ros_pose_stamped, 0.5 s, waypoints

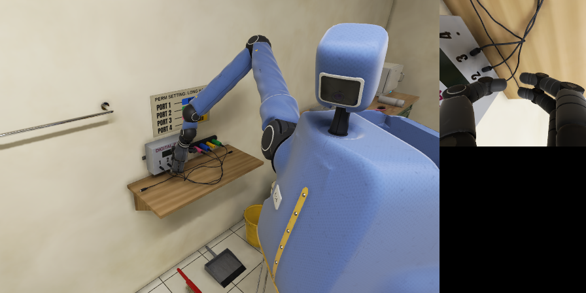R 448 -759 1005, 31 -30 -90, -7 94 -34, 20, tips 0 -22 159, 15 21 160, -15 20 160. Base. Camera 418 520 1778, -15 -88 -45, -99 15 3
pose: {position: {x: 0.4483, y: -0.7585, z: 1.0053}, orientation: {x: -0.059, y: 0.974, z: -0.163, w: 0.147}}
gripper: {position: 0.0201}
thumb: {thumb_x: 0.0000, thumb_y: -0.0219, thumb_z: 0.1586}
index: {index_x: 0.0152, index_y: 0.0211, index_z: 0.1600}
middle: {middle_x: -0.0152, middle_y: 0.0202, middle_z: 0.1601}
base: {forward: 0.0000, left: 0.0000, turn_left: 0.000}

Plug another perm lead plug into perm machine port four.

pose: {position: {x: 0.5980, y: -0.7207, z: 0.9639}, orientation: {x: -0.339, y: 0.923, z: -0.054, w: 0.175}}
gripper: {position: 0.0202}
thumb: {thumb_x: 0.0000, thumb_y: -0.0226, thumb_z: 0.1589}
index: {index_x: 0.0152, index_y: 0.0216, index_z: 0.1598}
middle: {middle_x: -0.0152, middle_y: 0.0200, middle_z: 0.1599}
base: {forward: 0.0001, left: 0.0000, turn_left: 0.001}
